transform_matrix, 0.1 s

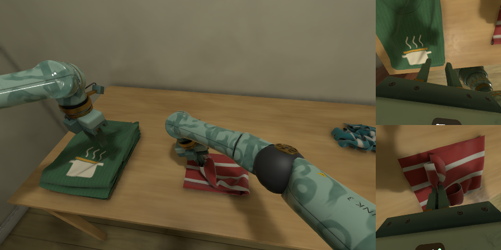R 485 11 858, -1 -37 -93, -1 -93 37, 3. L 421 335 1012, 0 0 -100, -33 -94 0, 36. Base. Head 8 45. Camera 136 12 1408, 70 10 -71, 14 -99 0
right matrix: 1.000 -0.008 -0.010 0.485 -0.011 -0.931 -0.366 0.011 -0.006 0.366 -0.931 0.858; gripper: 0.003
left matrix: 0.942 -0.335 0.001 0.421 -0.335 -0.942 0.003 0.335 0.000 -0.003 -1.000 1.012; gripper: 0.036
base: 0.000 0.000 0.000
head: 0.140 0.787

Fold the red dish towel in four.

right matrix: 1.000 -0.010 -0.005 0.484 -0.011 -0.917 -0.398 0.019 -0.001 0.398 -0.917 0.840; gripper: 0.000
left matrix: 0.942 -0.335 0.001 0.421 -0.335 -0.942 0.002 0.335 0.000 -0.002 -1.000 1.012
